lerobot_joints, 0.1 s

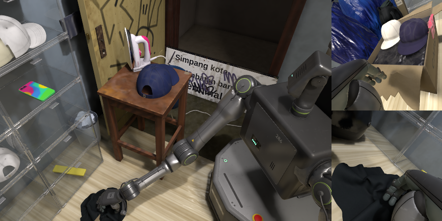R joints 44 -2 32 -32 -42 55, 824 -184 22, 10 -3 -99, 91 -39 11, 54, tips 17 15 148, 25 87 149, 5 85 149, -15 86 145, -32 90 130. L joints 15 54 121 46 -89 29, 567 451 337, 0 0 -100, -100 0 0, 114, tips 18 13 147, 25 -124 148, 5 -125 149, -15 -125 145, -33 -123 122. Torso joints 117. Camera 710 500 1375, -21 -69 -69, -96 28 1
{"right_j1.pos": 44.4, "right_j2.pos": -1.7, "right_j3.pos": 32.3, "right_j4.pos": -31.8, "right_j5.pos": -42.3, "right_j6.pos": 55.2, "right_grip.pos": 47, "right_thumb_x.pos": 17.3, "right_thumb_y.pos": 14.8, "right_thumb_z.pos": 147.8, "right_index_x.pos": 24.7, "right_index_y.pos": 87.5, "right_index_z.pos": 149.5, "right_middle_x.pos": 4.7, "right_middle_y.pos": 85.4, "right_middle_z.pos": 149.2, "right_ring_x.pos": -14.8, "right_ring_y.pos": 85.7, "right_ring_z.pos": 144.6, "right_little_x.pos": -32.5, "right_little_y.pos": 90.5, "right_little_z.pos": 129.6, "left_j1.pos": 15.2, "left_j2.pos": 53.7, "left_j3.pos": 121.4, "left_j4.pos": 46.1, "left_j5.pos": -88.6, "left_j6.pos": 28.8, "left_grip.pos": 100, "left_thumb_x.pos": 17.9, "left_thumb_y.pos": 12.6, "left_thumb_z.pos": 147.0, "left_index_x.pos": 25.1, "left_index_y.pos": -124.1, "left_index_z.pos": 148.4, "left_middle_x.pos": 4.8, "left_middle_y.pos": -124.5, "left_middle_z.pos": 149.1, "left_ring_x.pos": -14.9, "left_ring_y.pos": -125.3, "left_ring_z.pos": 144.6, "left_little_x.pos": -33.4, "left_little_y.pos": -123.0, "left_little_z.pos": 122.4, "t1.pos": 117.2}

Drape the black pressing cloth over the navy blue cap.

{"right_j1.pos": 44.6, "right_j2.pos": -1.7, "right_j3.pos": 31.3, "right_j4.pos": -32.9, "right_j5.pos": -41.5, "right_j6.pos": 56.3, "right_grip.pos": 30, "right_thumb_x.pos": 17.8, "right_thumb_y.pos": 20.1, "right_thumb_z.pos": 147.8, "right_index_x.pos": 24.7, "right_index_y.pos": 81.6, "right_index_z.pos": 149.5, "right_middle_x.pos": 4.7, "right_middle_y.pos": 80.4, "right_middle_z.pos": 149.3, "right_ring_x.pos": -14.8, "right_ring_y.pos": 80.7, "right_ring_z.pos": 144.6, "right_little_x.pos": -32.5, "right_little_y.pos": 84.5, "right_little_z.pos": 129.6, "left_j1.pos": 15.2, "left_j2.pos": 53.7, "left_j3.pos": 121.4, "left_j4.pos": 46.1, "left_j5.pos": -88.6, "left_j6.pos": 28.8, "left_grip.pos": 100, "left_thumb_x.pos": 17.9, "left_thumb_y.pos": 12.6, "left_thumb_z.pos": 147.0, "left_index_x.pos": 25.1, "left_index_y.pos": -124.1, "left_index_z.pos": 148.4, "left_middle_x.pos": 4.8, "left_middle_y.pos": -124.5, "left_middle_z.pos": 149.1, "left_ring_x.pos": -14.9, "left_ring_y.pos": -125.3, "left_ring_z.pos": 144.6, "left_little_x.pos": -33.4, "left_little_y.pos": -123.0, "left_little_z.pos": 122.4, "t1.pos": 117.0}
